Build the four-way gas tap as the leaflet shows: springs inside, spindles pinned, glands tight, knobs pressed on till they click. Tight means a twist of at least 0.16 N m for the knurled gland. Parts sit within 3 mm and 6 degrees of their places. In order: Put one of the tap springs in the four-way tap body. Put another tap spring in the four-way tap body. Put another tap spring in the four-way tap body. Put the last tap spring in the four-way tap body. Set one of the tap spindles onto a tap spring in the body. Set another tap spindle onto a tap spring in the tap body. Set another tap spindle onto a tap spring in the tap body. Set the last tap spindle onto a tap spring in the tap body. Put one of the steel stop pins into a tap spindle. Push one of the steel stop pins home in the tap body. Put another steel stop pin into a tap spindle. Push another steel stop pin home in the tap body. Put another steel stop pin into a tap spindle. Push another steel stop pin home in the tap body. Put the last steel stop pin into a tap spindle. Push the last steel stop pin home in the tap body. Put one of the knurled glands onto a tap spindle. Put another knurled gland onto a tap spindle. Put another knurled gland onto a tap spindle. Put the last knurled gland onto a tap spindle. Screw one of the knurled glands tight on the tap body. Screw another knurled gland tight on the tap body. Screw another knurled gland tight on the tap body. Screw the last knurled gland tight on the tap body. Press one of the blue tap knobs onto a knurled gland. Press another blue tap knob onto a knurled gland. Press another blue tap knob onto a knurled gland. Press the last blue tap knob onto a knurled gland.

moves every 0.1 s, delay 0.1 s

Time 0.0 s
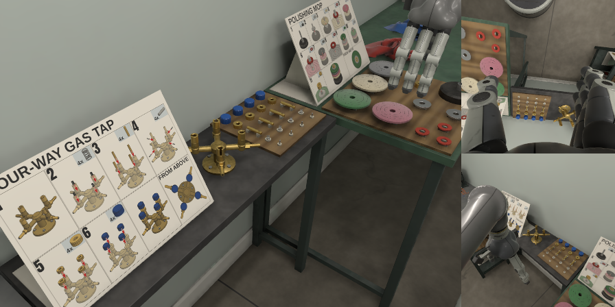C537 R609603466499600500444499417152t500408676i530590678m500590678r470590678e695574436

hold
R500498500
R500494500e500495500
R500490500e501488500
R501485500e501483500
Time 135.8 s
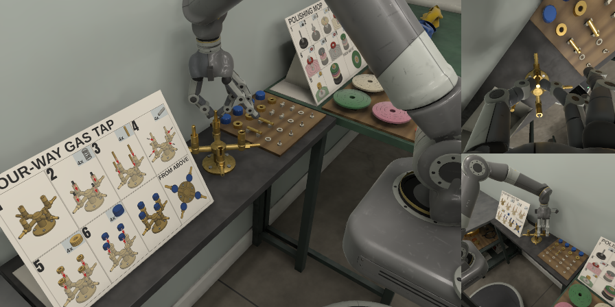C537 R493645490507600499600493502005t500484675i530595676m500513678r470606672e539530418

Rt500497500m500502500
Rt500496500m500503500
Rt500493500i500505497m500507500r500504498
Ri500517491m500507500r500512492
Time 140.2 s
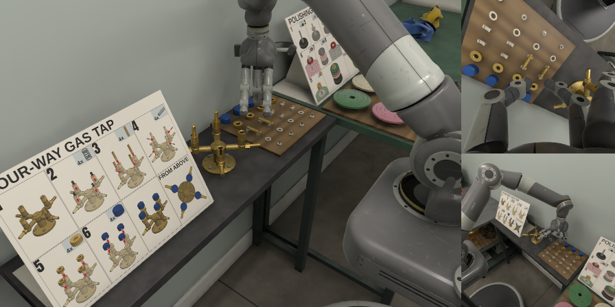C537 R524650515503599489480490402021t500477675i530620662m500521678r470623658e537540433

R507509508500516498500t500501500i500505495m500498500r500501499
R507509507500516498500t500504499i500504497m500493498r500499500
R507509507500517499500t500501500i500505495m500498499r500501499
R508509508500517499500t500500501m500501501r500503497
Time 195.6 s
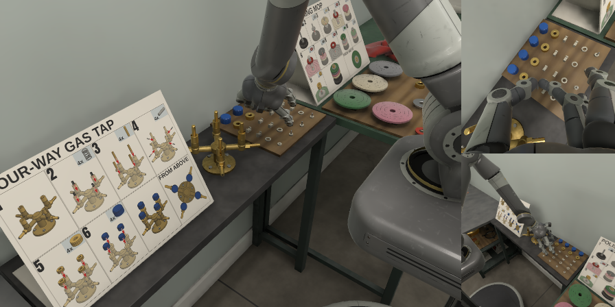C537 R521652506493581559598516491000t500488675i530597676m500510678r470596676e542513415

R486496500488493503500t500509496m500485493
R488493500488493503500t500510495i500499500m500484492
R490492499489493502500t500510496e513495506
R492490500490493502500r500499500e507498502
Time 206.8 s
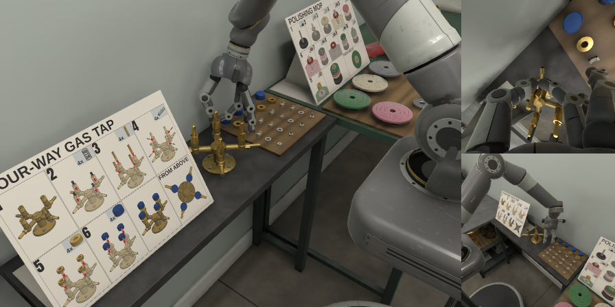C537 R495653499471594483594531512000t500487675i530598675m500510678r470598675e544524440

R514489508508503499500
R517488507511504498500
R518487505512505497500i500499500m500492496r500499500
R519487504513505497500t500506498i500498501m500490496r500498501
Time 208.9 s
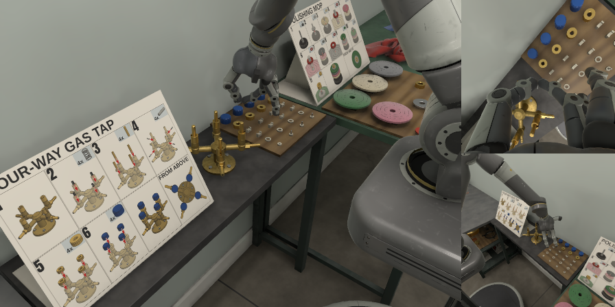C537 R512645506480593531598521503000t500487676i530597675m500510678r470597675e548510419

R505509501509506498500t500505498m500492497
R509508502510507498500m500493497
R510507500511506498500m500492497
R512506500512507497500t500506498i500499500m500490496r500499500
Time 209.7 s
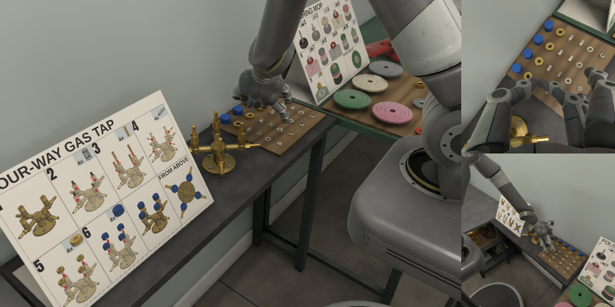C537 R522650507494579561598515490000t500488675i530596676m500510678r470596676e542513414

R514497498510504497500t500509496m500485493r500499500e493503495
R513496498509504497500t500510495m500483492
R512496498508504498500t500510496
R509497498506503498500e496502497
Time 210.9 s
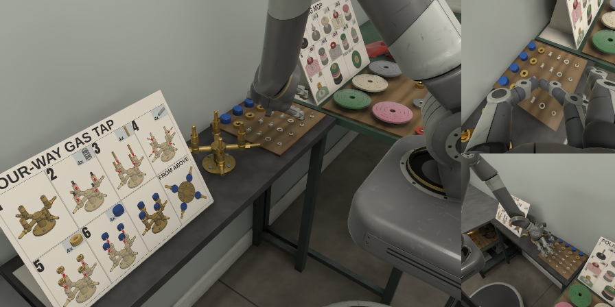C537 R531647506504565576598512484000t500487676i530596676m500510678r470596676e538514411

R508506495506498498500
R511511491509497497500t500505498i500501500m500492497
R515514488512496496500m500493497
R515515487514495495500t500506497i500499500m500491496r500499500
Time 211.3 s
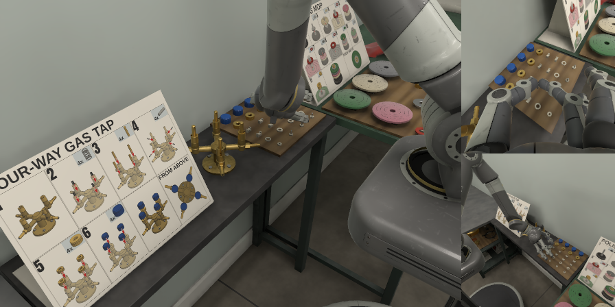C537 R535651504504556583599510489000t500487676i530597675m500510678r470597675e530522411

R515515487515495495500t500507497m500489495
R516515487514495496500t500508497i500498501m500487495r500498501
R517515487514495496500t500509496m500486493
R515515488514495496500t500510496m500484493
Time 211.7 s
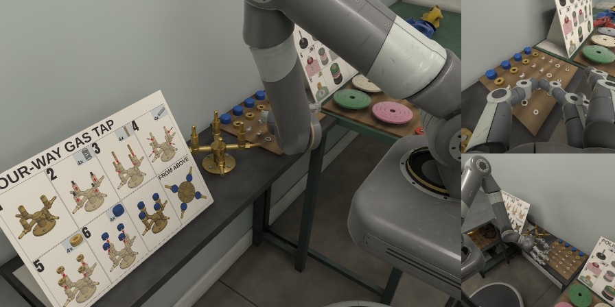C537 R542657498500538593600504498000t500488675i530596676m500510678r470596676e512544407

R512516488513496496500m500483492
R507518488511497496500i500499500
R501519489509497497500t500508496m500486494r500499500
R495519490506498498500t500505498i500499500m500491497e491538489
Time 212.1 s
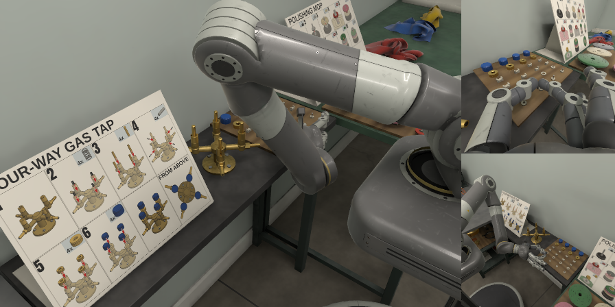C537 R546664493496521598600498505000t500488675i530595676m500510677r470595676e501569399

R492518492505499498500t500504498i500501500m500493497r500501500
R489513496i500502499r500502499
R487507500r500502499
R488503502500500500500i500502499r500502499
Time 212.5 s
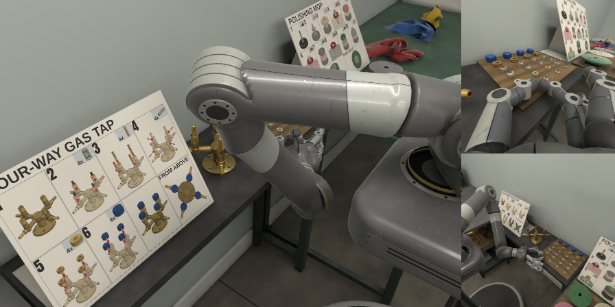C537 R542670490495515599600495506000t500487675i530595676m500510678r470596676e500577396

R491502502
hold
hold
hold
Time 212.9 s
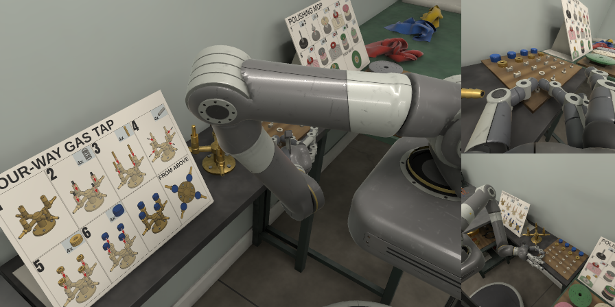C537 R539671491494515599600495506000t500487675i530597675m500510678r470597675e500576396

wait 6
R500501500
R500502500
R500502500
R500502500
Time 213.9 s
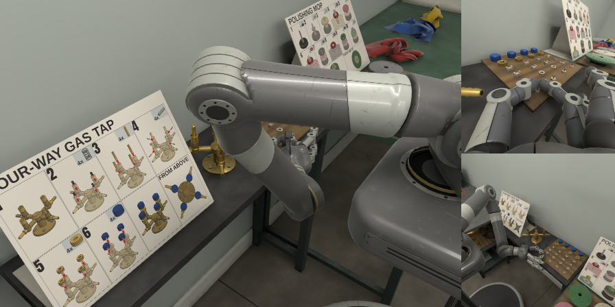C537 R539672491494515599600495506000t500487675i530597675m500510678r470597675e500577396

hold
R500501500
hold
hold
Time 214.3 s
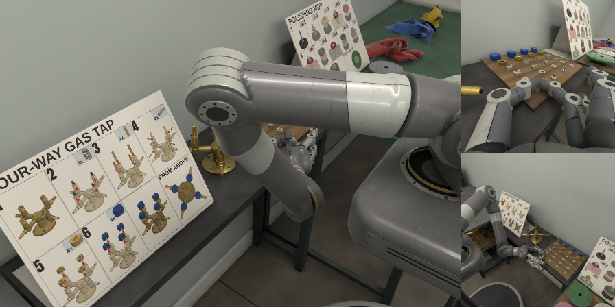C537 R539672491494515599600495506000t500487675i530597675m500510678r470597675e500577396

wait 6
Rt500503499m500495498
Rt500501500m500499500
Rt500499500m500501500
Rt500497500m500502500
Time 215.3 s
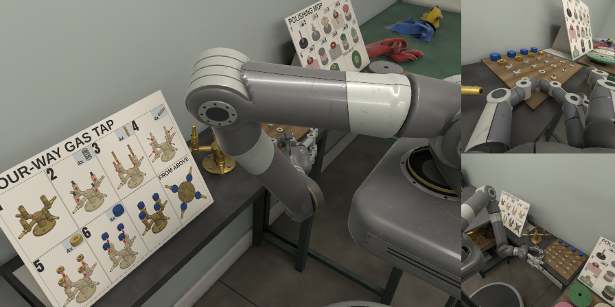C537 R539672491494515599600495506001t500487676i530597675m500511678r470597675e500577396

Rt500497500m500503500
hold
Ri500505498m500502500r500505498
Rt500499500i500515491r500515491
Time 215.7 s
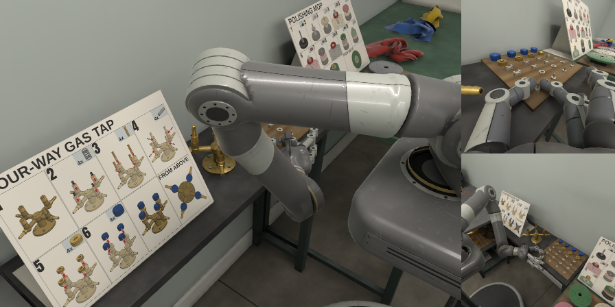C537 R539672491494515599600495506006t500484676i530597675m500514678r470598675e500577396

Rt500499500i500516490m500501500r500519489
Ri500516489r500516489
Ri500513491r500513490
Ri500509493r500506495
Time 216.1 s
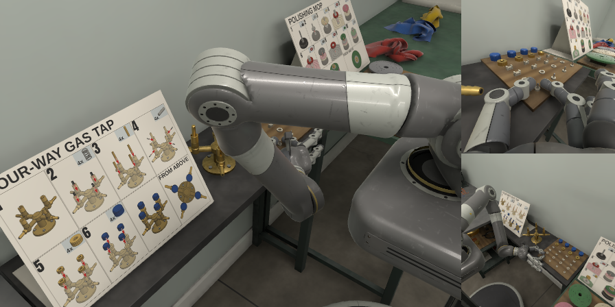C537 R539672491494515599600495506008t500483676i530615664m500515678r470617664e500577396

Ri500507494r500508493
hold
R500499501i500503497
Ri500502499r500505496
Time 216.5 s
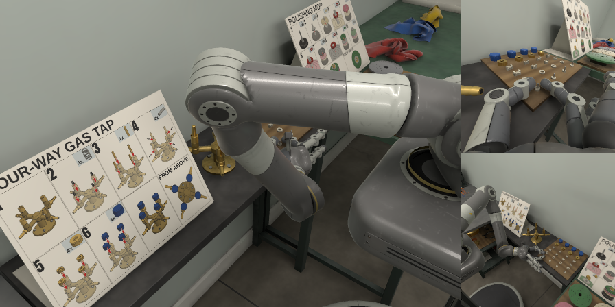C537 R539672491494515599600495506008t500483676i530623658m500515678r470621660e500577396

hold
hold
Rr500501499
hold
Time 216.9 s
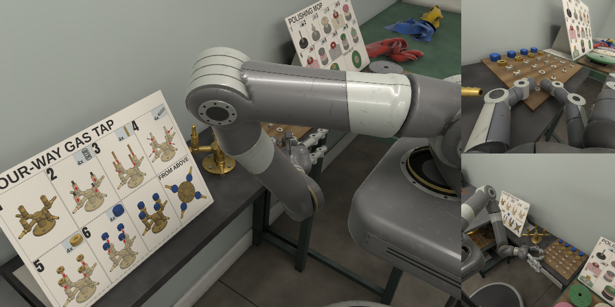C537 R539672491494515599600495506008t500483676i530625657m500515678r470625657e500577396

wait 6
Rt500505500m500495500
hold
Rt500505500m500495500
Rt500505500m500495500
Rt500502499m500495498r500499501
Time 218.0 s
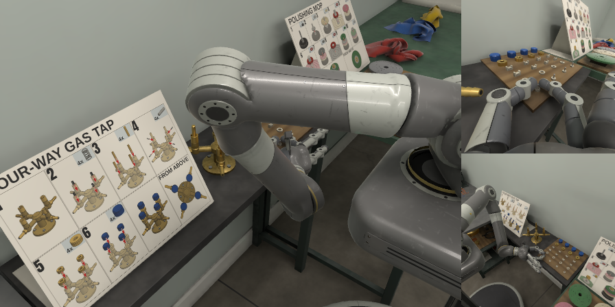C537 R539672491494515599600495506001t500487676i530625657m500511679r470625657e500577396

Rt500504497i500497503m500491495r500495504
Rt500506497i500492507m500488494r500493506
Rt500507497i500491508r500493506
Ri500491507r500492506
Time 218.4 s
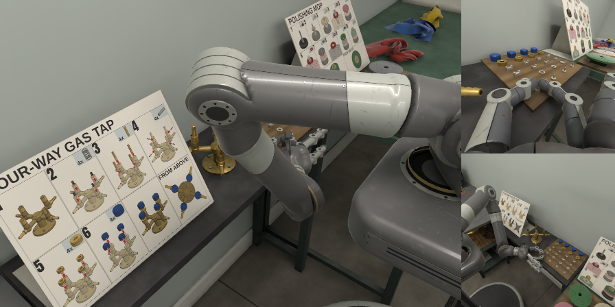C537 R539672491494515599600495506000t500487676i530620661m500510678r470620661e500577396

Rt500507497i500491507r500492506
Ri500492505r500492506
Ri500493505r500492505
Rr500492505
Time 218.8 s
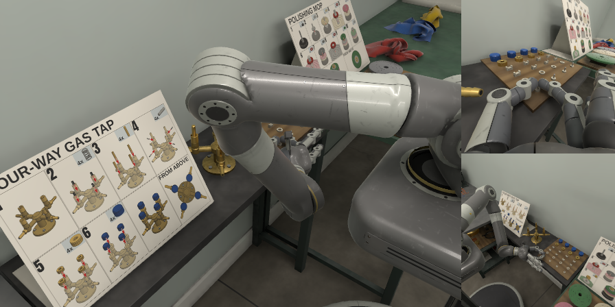C537 R539672491494515599600495506000t500488675i530610669m500510678r470611668e500577396

Ri500495503r500493504
Ri500498501r500493504
hold
Ri500498501r500495503
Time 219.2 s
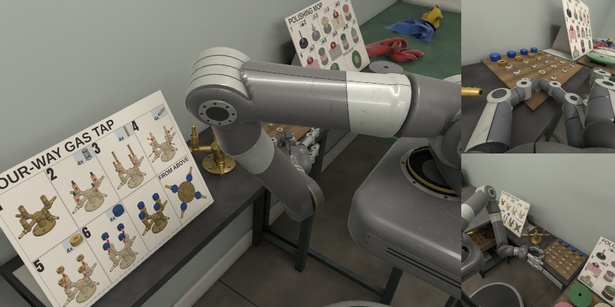C537 R539672491494515599600495506000t500488675i530605672m500510678r470602673e500577396

hold
hold
Ri500497501r500499500
Rt500509497m500487495r500500499
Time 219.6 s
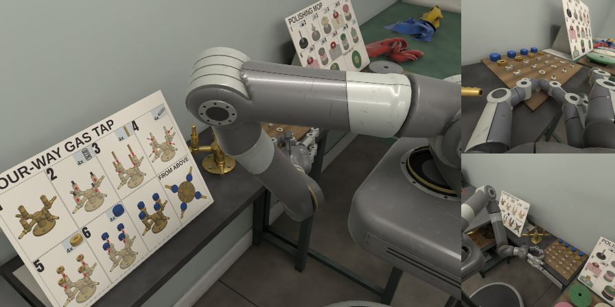C537 R539672491494515599600495506000t500488675i530602673m500510678r470598675e500577396

R500499500t500511496i500498501m500484493
R500498500i500496502m500483492r500498501
R500497500i500495502r500497502
R500497500i500497501m500482492r500496502
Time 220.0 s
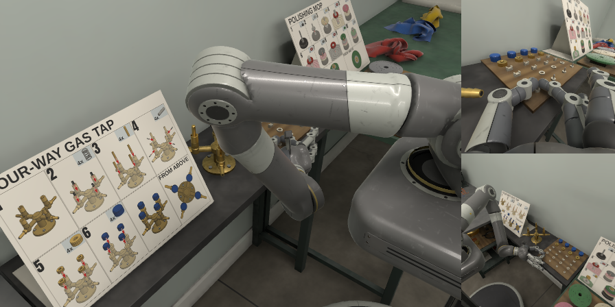C537 R539671491494515599600495506000t500489675i530598675m500510678r470597675e500576396

Rt500507497i500497501m500487495
Rt500504498i500498501m500492497r500499500
Ri500499500r500501499
Ri500501500r500502499
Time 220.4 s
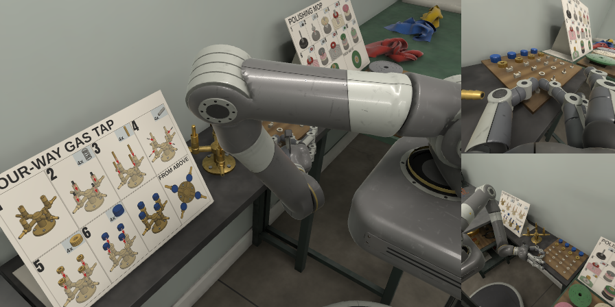C537 R539671491494515599600495506000t500488676i530595676m500510678r470595676e500576396

Ri500502499r500503499
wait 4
R500499500
R501498500e501498503
R505497499
R510497498
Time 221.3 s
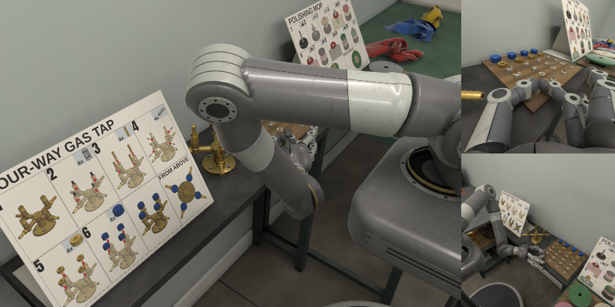C537 R539670491495515599600495506000t500488676i530597675m500510678r470598675e500575397

R514494499499500500500
R515490502498500501500
R512485507496501502500
R508482511495502502500
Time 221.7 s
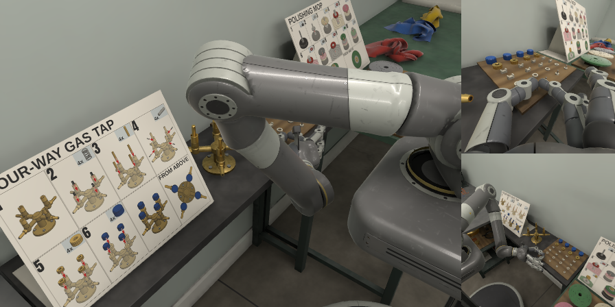C537 R545667491494517598600496506000t500488676i530597675m500510678r470598675e501571399

R503482512493503502500
R497482512490504503500e520445519
R491483512488505504500
R486484513487505504500m500491496
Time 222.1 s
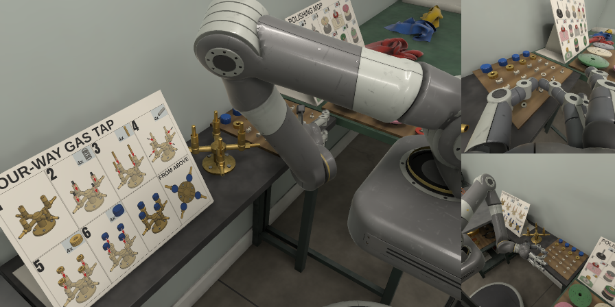C537 R545659496499529596600501501000t500488676i530597675m500510678r470598675e509548406

R483485512487504504500r500499500
R483485511487504504500t500506497i500499500m500489495r500498500
R484485512486505504500t500508497i500498501m500487494
R484485512486505505500m500486494r500499500
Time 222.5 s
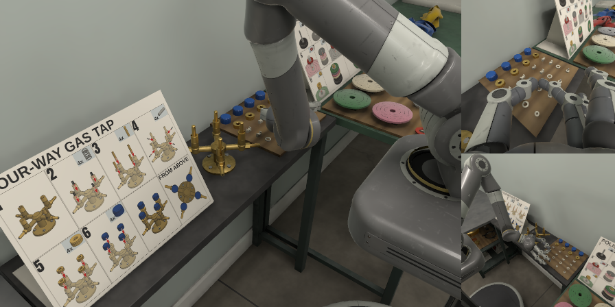C537 R538653502503548588600507493000t500488675i530596675m500510678r470596676e526525410

R486486511488504505500t500510496m500484493
R488488509490503503500t500511495m500483492r500499501
R491492506492502502500
R494494505494502502500t500507497i500499500m500488495
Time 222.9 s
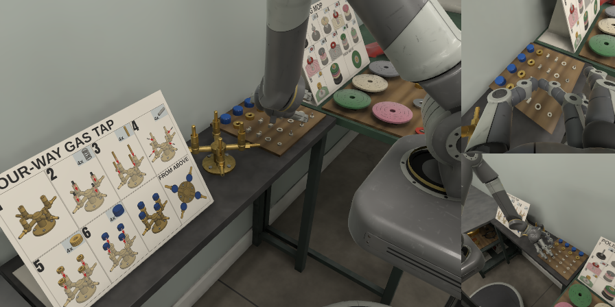C537 R532648506504562578598511486000t500490675i530595676m500506676r470595676e537515411

R497496503t500506497m500490495
Rt500508497m500488494
Rt500509496m500486493
hold
